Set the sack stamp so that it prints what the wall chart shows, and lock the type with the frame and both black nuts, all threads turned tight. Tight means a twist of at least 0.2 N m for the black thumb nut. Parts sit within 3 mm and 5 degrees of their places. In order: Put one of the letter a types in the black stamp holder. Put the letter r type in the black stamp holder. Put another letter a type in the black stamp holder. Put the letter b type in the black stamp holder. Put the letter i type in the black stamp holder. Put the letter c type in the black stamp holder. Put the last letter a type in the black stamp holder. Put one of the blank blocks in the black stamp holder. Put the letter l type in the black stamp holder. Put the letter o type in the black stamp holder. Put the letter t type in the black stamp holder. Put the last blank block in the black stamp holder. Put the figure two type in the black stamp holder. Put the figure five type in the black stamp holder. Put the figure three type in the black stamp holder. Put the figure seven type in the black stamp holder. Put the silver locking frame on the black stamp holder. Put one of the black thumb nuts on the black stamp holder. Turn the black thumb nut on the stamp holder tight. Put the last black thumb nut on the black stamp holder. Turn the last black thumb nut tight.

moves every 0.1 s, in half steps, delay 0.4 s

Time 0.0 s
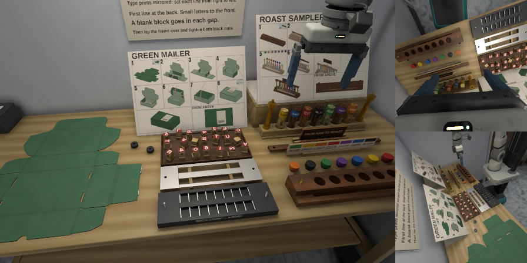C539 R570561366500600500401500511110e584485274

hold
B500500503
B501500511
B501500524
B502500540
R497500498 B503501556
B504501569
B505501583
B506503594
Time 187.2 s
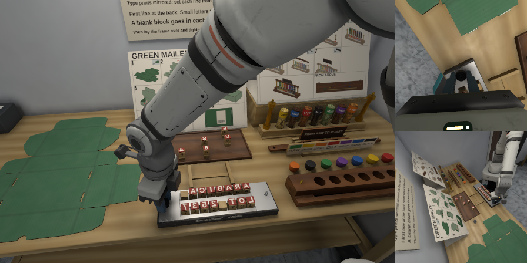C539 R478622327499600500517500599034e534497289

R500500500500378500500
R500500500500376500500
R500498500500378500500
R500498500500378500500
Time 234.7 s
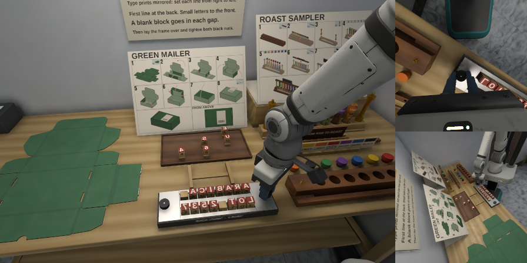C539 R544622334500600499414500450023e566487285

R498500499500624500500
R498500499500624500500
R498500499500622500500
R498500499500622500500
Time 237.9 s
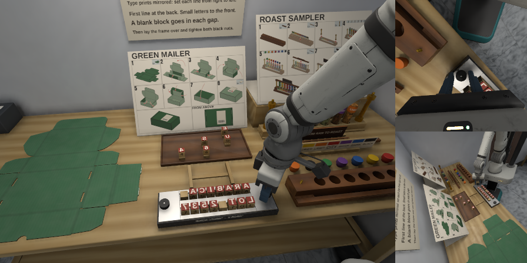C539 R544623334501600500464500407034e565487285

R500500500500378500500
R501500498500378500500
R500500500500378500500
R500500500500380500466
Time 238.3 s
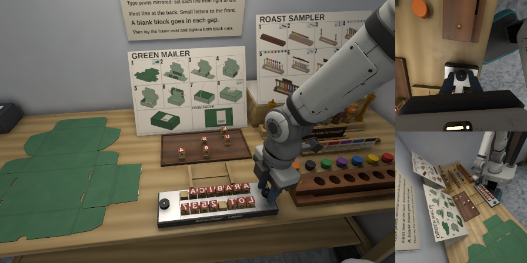C539 R544623334500600500550500413034e566487285

R500498500500398500500
R500500500500420500500
R500500500500454500500
hold
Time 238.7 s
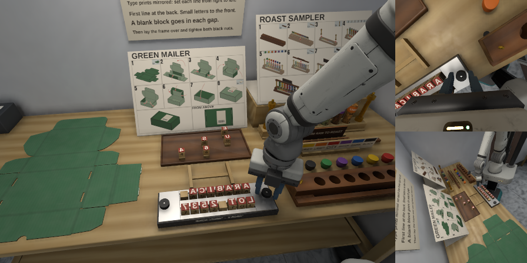C539 R544623334500600501599500484034e566487285

hold
hold
hold
hold
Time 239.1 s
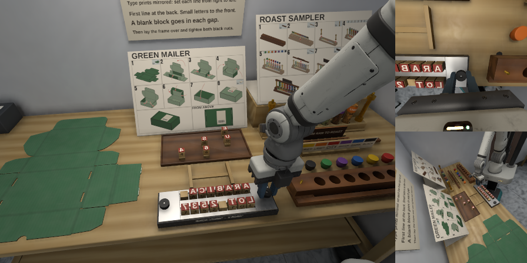C539 R544622334500600501598500521024e566486285

R499500502500530500500
R499500502500562500500
R499500502502592501500
R499500502502612501500
R500500500500620500500
R498500499500622500500
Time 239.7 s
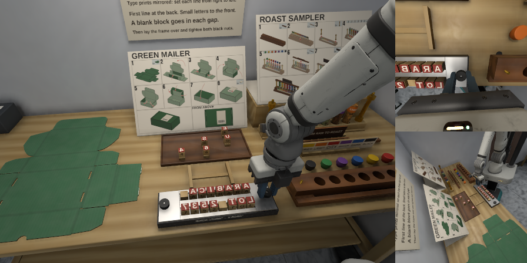C539 R544622334500600500600500507024e566487285

R498500499500624500500
R498500499500622500500
R498500499500622500500
R498500499500622500500
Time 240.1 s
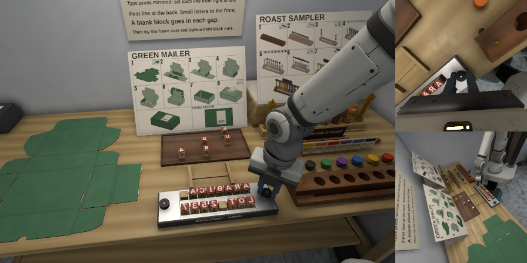C539 R544622334500600501575500434023e566486285

R498500499500622500500
R498500499500622500500
R498500499500624500500
R498500499500624500500
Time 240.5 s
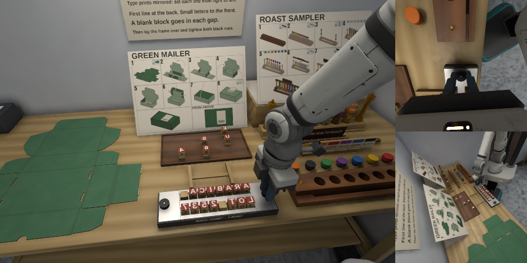C539 R544623334501600500496500400023e566487285

R498500499500622500500
R500500500500622500500
R500500500500622500500
R500500500500622500500
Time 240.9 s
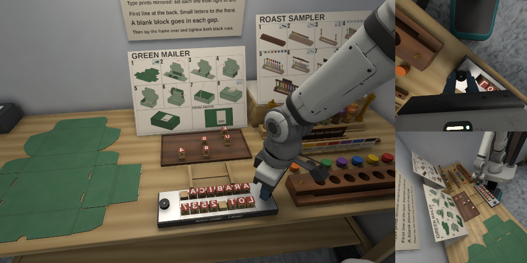C539 R544623334501600499420500441023e565487286

R500500500501622498500
R500500500501622498500
R500500500501622498500
R500500500500624500500
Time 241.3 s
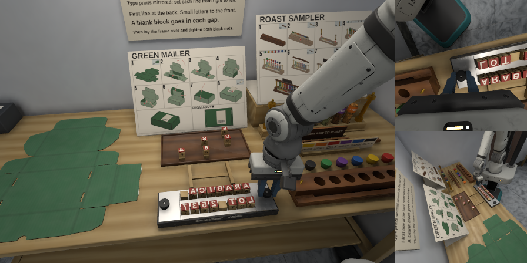C539 R544623334500600499403500525023e566487286

R500500500500624500500
R500500500500622500500
R500500500500622500500
R500500500500620500500
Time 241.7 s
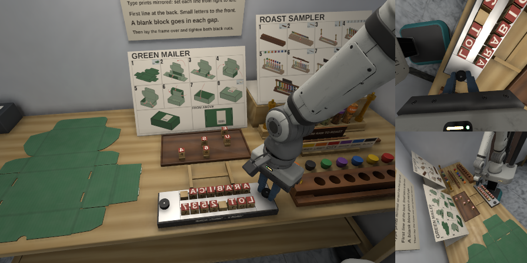C539 R544623334499600499458500591023e566487286

R500500500500602500500
R500500500500574500511
R500500500500518500500
R498500499500460500500
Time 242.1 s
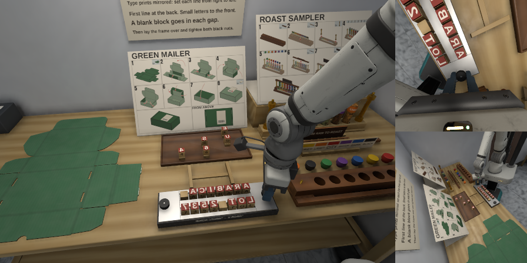C539 R544623334499600500544500590023e566487285

R498500499500416500500
R500500500500392500500
R502500501500382500500
R500500500500382500500
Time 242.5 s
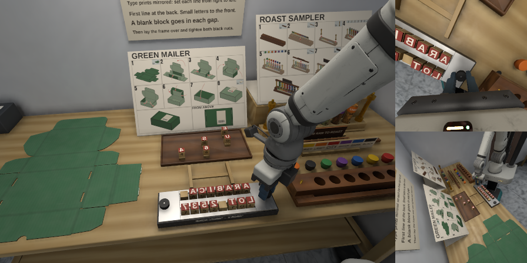C539 R544623334499600500572501569029e566487285

R500500500500382500500
R500498500500382500500
R501498498500382500500
R501500498500382500500
